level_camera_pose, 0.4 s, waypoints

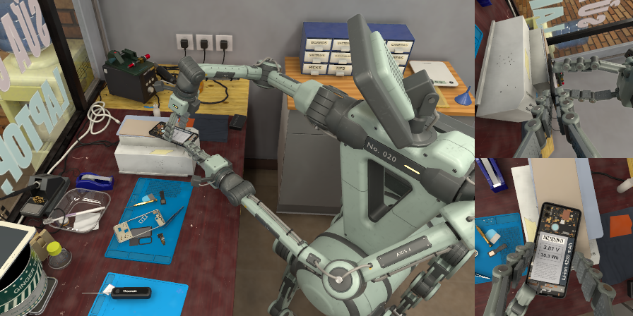R -193 748 938, -29 94 15, 47 0 88, 65. L -145 771 877, -64 1 77, 0 -100 0, 6. Camera 910, 0 68 73, 100 0 0
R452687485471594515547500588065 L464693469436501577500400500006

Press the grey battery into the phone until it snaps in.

R450685486472595515547500588049 L464693469436500577500400500000
